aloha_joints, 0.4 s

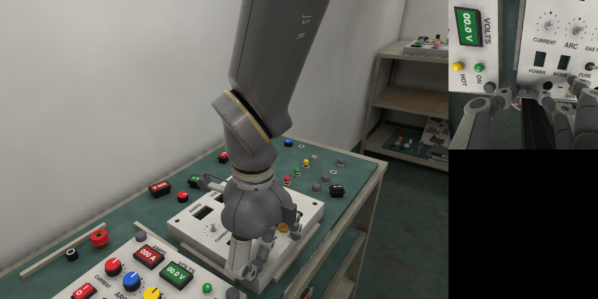R joints -66 49 -35 127 57 30 54, 399 204 77, 1 -6 -100, 11 -99 6, 17, tips 0 -22 176, 30 95 176, 0 19 178, -30 95 176. Torso joints 940. Base. Camera 179 510 501, 60 -65 -48, -75 -66 -5
[-1.153, 0.854, -0.620, 2.221, 0.994, 0.520, 0.946, 0.11, 0.000, -0.022, 0.176, 0.030, 0.095, 0.176, 0.000, 0.019, 0.178, -0.030, 0.095, 0.176, 0.940, 0.000, 0.000, 0.000]

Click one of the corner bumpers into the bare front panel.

[-1.149, 0.854, -0.616, 2.221, 0.998, 0.518, 0.941, 0.17, 0.000, -0.026, 0.176, 0.030, 0.096, 0.175, 0.000, 0.024, 0.178, -0.030, 0.096, 0.176, 0.940, 0.000, 0.000, 0.000]
